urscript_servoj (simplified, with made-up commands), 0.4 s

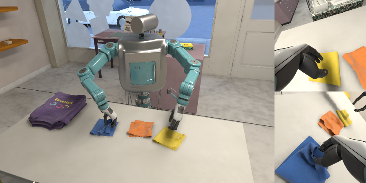R joints 73 38 -70 72 82 -76 -47, 551 -250 833, -9 -34 -94, 22 91 -35, 15, tips 15 32 125, 22 62 126, 4 61 125. L joints 86 20 -78 48 85 -62 28, 662 128 900, -31 -32 -90, -95 10 29, 34, tips 15 -22 124, 21 -71 125, 4 -71 125. Torso joints 277. Base. Camera 1570 -64 1618, -88 1 -48, 3 100 -4
right: servoj([1.2735, 0.6588, -1.2146, 1.2592, 1.4300, -1.3265, -0.8129])
right: rq_move(215)
right: set_thumb([0.015, 0.032, 0.125])
right: set_index([0.022, 0.062, 0.126])
right: set_middle([0.004, 0.061, 0.125])
left: servoj([1.5071, 0.3476, -1.3699, 0.8354, 1.4876, -1.0772, 0.4962])
left: rq_move(164)
left: set_thumb([0.015, -0.022, 0.124])
left: set_index([0.021, -0.071, 0.125])
left: set_middle([0.004, -0.071, 0.125])
set_torso([0.277])
set_base([0.000, 0.000, 0.0000])

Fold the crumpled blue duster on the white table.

right: servoj([1.2357, 0.6888, -1.1675, 1.2717, 1.4848, -1.2762, -0.8628])
right: rq_move(192)
right: set_thumb([0.015, 0.026, 0.124])
right: set_index([0.022, 0.066, 0.126])
right: set_middle([0.004, 0.067, 0.125])
set_base([0.000, 0.000, -0.0003])
